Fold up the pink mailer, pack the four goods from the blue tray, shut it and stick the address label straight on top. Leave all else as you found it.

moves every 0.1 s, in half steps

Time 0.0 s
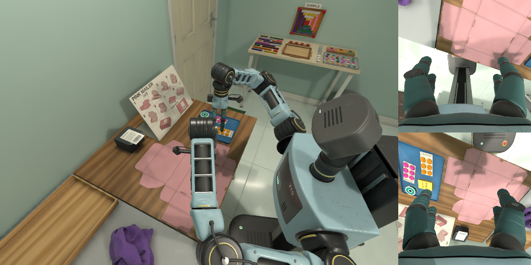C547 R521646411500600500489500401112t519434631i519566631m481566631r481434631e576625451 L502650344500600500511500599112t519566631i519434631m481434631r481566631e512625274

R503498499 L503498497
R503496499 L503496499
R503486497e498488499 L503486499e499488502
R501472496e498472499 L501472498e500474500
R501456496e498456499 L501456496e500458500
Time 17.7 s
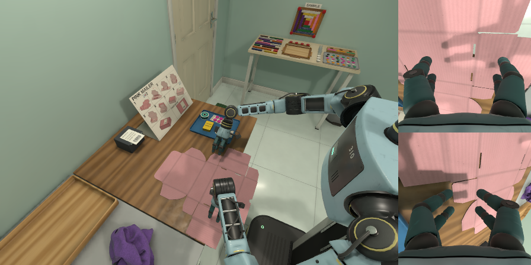C547 R526707415473583452464445425040t519472631i519529631m481529631r481471631e613639429 L526706339503599517457517411112t518566631i519434631m481434631r481566631e535641254

R504496512479498508500 L631504512482502503500
R504496512480498508500 L631504512482500503500
R504496512480498508500 L631504512482500503500
R504496512479498508500 L625506510482502504500e519532557
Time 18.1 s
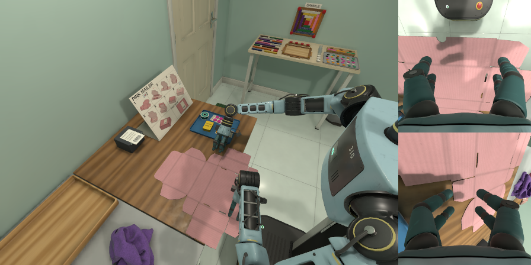C547 R526707417470576442467435432040t519472631i519529631m481529631r481471631e613640428 L547707341501600507457507410112t518566631i519434631m481434631r481566631e538646260

R504496512479500508500 L606526510484502503500
R503498509479500508500 L582544506489502503500
R503500505 L550550502
R503504499 L523542499
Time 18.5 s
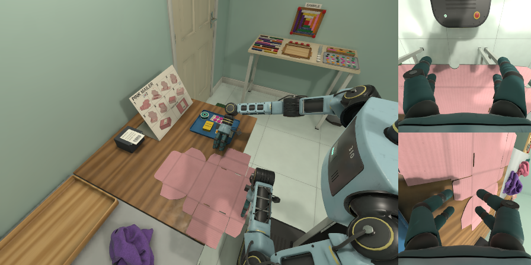C547 R527707418468568434470426439040t519472631i519529631m481529631r481471631e610641426 L560713342500600500456500410112t518566631i519434631m481434631r481566631e542651267

R500504494 L509532499
R500506494 L501528498
R500506494 L501526498
R499508496 L499526497
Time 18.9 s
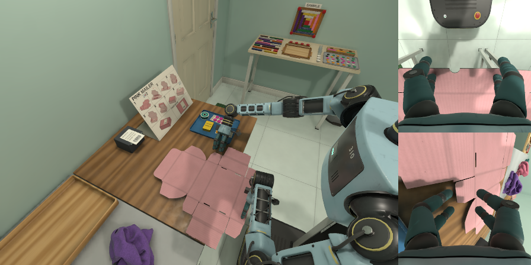C547 R526708418468567434470426440040t519472631i519529631m481529631r481471631e609642425 L560718342500600500456500410112t518566631i519434631m481434631r481566631e544653268

R499508496 L501526498500500500500
R499508491 L501526498
R492504479 L501518498
R486502466 L501510498
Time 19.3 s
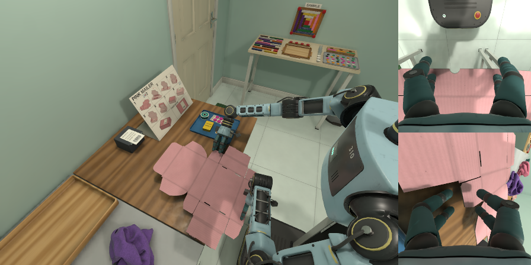C547 R526709416468567434470426440040t519472631i519529631m481529631r481471631e609642424 L560722342500600500456500410112t518566631i519434631m481434631r481566631e544653268

R481498456
R480498453
R484498465 Lr500500501
hold
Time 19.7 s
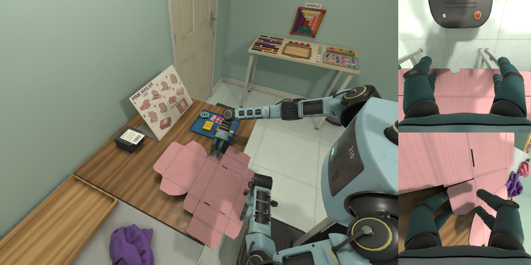C547 R522709409468568434470426439040t519472631i519529631m481529631r481471631e608643422 L560722342500600500456500410112t518566631i519434631m481434631r481566631e545653268

hold
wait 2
R503498497 Lr500499500
hold
L502500501
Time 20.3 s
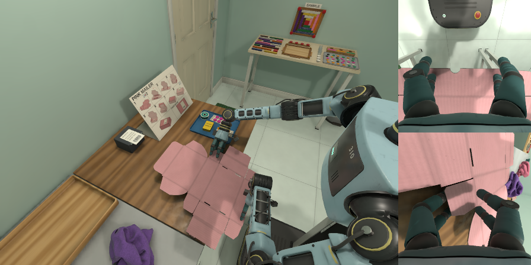C547 R522709409468568434470426440040t519472631i519529631m481529631r481471631e608644422 L560722342500600500456500410112t518566631i519434631m481434631r481566631e545653268

hold
Lr500499500
hold
hold
L501482498r500499500
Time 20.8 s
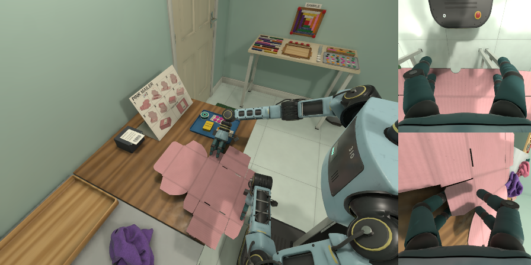C547 R522709409468568434470426440040t519472631i519529631m481529631r481471631e608644422 L560722342500600500456500410112t518566631i519434631m481434631r481566631e545653269

L501464498
L501444498r500499500
L496434501
L473432510
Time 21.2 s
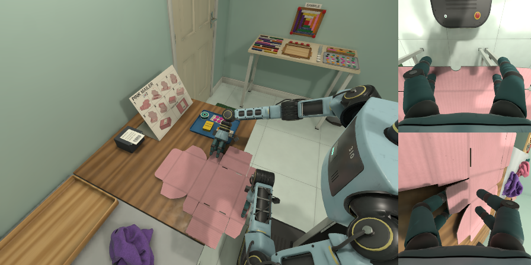C547 R522709409468567434470426440041t519472631i519529631m481529631r481471631e608644422 L560713343500600501456500410112t518566631i519434631m481434631r481565631e543652268

L446438522r500501500
L417456534497500501500
L398474542
L388486547497500501500
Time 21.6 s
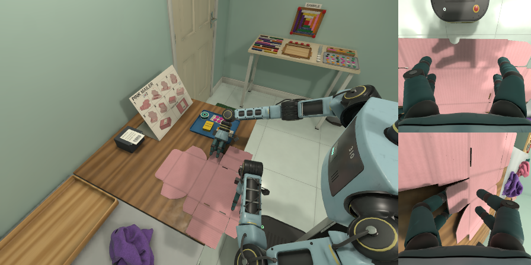C547 R522709409468567434470426440041t519472631i519529631m481529631r481471631e608644422 L546706348500600499456499410112t518566631i519434631m481434631r481566631e539648272

L384490550
L385492548499500502500
L388500545499500502500
L410526536
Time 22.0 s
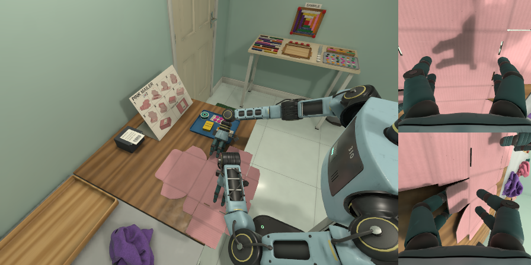C547 R522709409468568434470426440041t519472631i519529631m481529631r481471631e608644422 L527706356500600498456498410112t518566631i519434631m481434631r481566631e535644280

L437550525
L466556514
L486546504
L496536499
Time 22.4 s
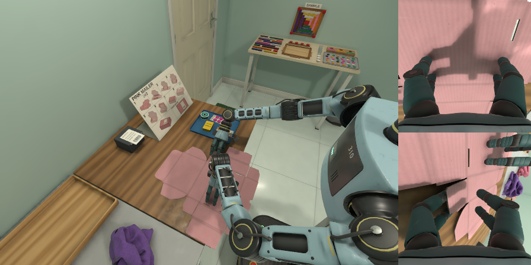C547 R522709409468567434470426440041t519471631i519529631m481529631r481471631e608644422 L521714359500600498456498410112t518566631i519434631m481434631r481566631e536644286

L501530496
L501522496499500502500
hold
Li500501501m500501501
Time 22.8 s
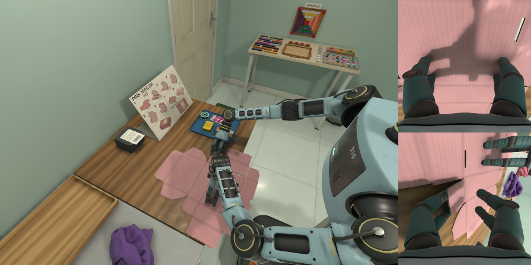C547 R523709409468567434470426439041t519471631i519529631m481529631r481471631e608643422 L521716359499600499456499410112t518567631i519433630m481433630r481567631e537644286

Rr500501500 Lt500499500
Rt500501499
Li500502501r500499500
R498486493 Lm500502501
R496464482t500501500 Lt500499501
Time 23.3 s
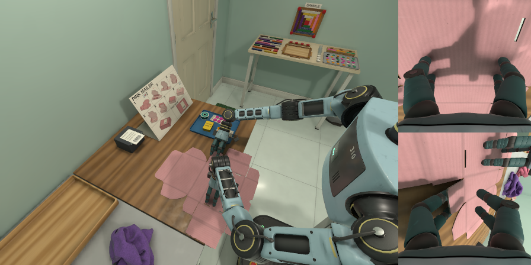C547 R522709409468568434470426439041t519471630i519529631m481529631r481471631e608643422 L521716359500600500456500410112t519566631i519433631m481433631r481567631e537644286

R490446465500502500500i500499500m500499500r500501500e524492523 Lr500499501
R482442452t500504500i500494499m500494499r500507499
R473454441t500506499i500490498m500490498r500510498 Li500502501
R468472432t500505499i500493498m500493498r500508498 L501516496m500502501r500498501
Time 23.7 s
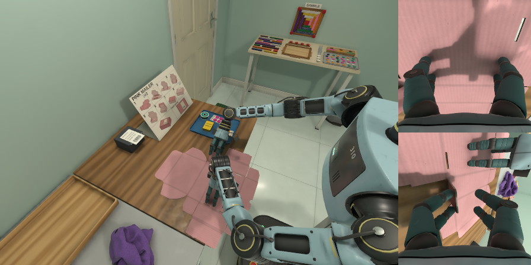C547 R520701402467568434469427439033t519474630i519524630m481524630r481475630e611642425 L521715359500600500456499410112t519567631i519433631m481433631r481567631e537644286

R465494427t500504500i500495500m500495500
R464516429i500499500m500499500r500503500 Lt500498501i500503501
R468538437t500501501i500500501m500500501r500501501
R473556447t500494501i500508502m500509502r500493502
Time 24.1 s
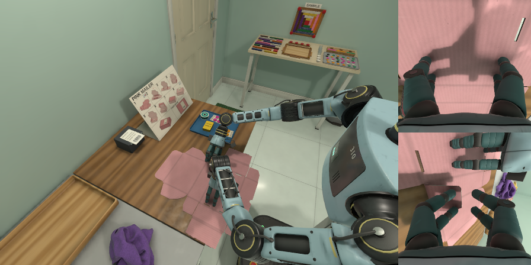C547 R515702391467568434470426440026t519478631i519520630m481520630r481479630e606644420 L521715359500600499456499410112t519567631i519433631m481433631r481567631e537644286

R481554462t500493501
R490538480t500492500i500507501m500507501 Lm500503502r500497501
R496518492r500497500
Rm500501500 Li500503502
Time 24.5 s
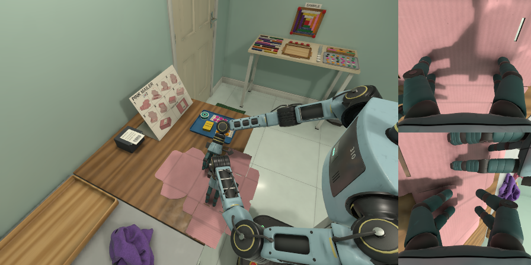C547 R512708386467567434470426440040t519472631i519528631m481528631r481473631e602646415 L521715359499600499456499410112t519566631i519433631m481433631r481566631e537644286

R508486515 Lt500498500m500503501
R520456540
R535426566r500499500 Li500504502m500504501
R545410580t500499501e559468570 Lm500504501
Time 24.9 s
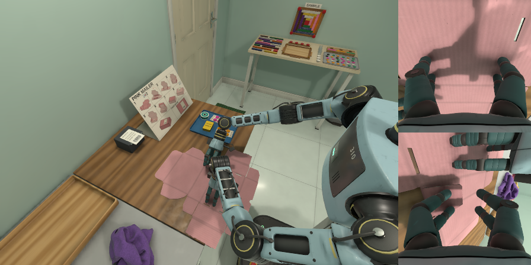C547 R514703391467568434469426440043t518469631i519528631m481528631r481472631e606645420 L521715359500600500456500410112t519566631i519433631m481433631r481566631e537644286

R563422569t500501500
R589448544t500502500 Lm500504501
R613480516t500503500 Lt500498501i500505501
R626502493t500502500
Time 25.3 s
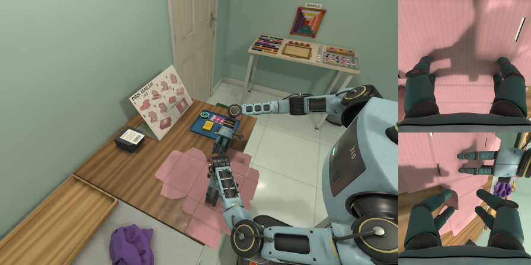C547 R527693400466568435469427439041t518471631i519528631m481528631r481472631e620641430 L521715359500600500456500410112t519566631i519433631m481434631r481566631e537644286

R633518481
R635524475
R635526473e613462523 Lm500504502
R635526473e604450522
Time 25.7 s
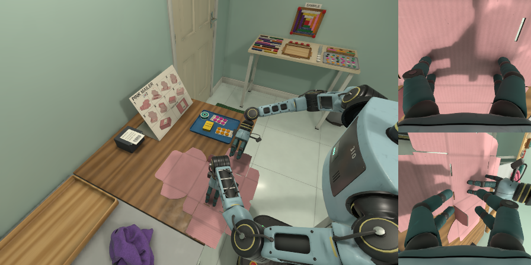C547 R549696397466568435469427439041t518472631i519528631m481528631r481472631e641638435 L521716359500600499456499410112t519567631i519434631m481434631r481567631e537644286

R633532474
R626544474 Lt500497502
R608566479 Li500505502r500496501
R579590484498498499500
